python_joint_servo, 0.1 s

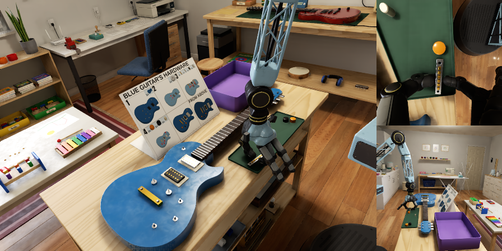R joints -25 40 7 131 -20 11 -132, 456 244 12, -3 1 -100, -100 -2 3, 16, tips 0 -20 158, 30 125 156, 0 19 160, -30 125 157. Torso joints 564. Camera -12 812 698, 70 -43 -57, -59 -80 -12
arm.servo_j([-0.428, 0.707, 0.125, 2.283, -0.341, 0.188, -2.299])
arm.gripper.move(0.016)
arm.move_thumb(0.000, -0.020, 0.158)
arm.move_index(0.030, 0.125, 0.156)
arm.move_middle(0.000, 0.019, 0.160)
arm.move_ring(-0.030, 0.125, 0.157)
torso.move(0.564)

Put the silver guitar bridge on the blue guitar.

arm.servo_j([-0.430, 0.708, 0.123, 2.283, -0.341, 0.186, -2.297])
arm.gripper.move(0.014)
arm.move_thumb(0.000, -0.018, 0.158)
arm.move_index(0.030, 0.125, 0.157)
arm.move_middle(0.000, 0.017, 0.160)
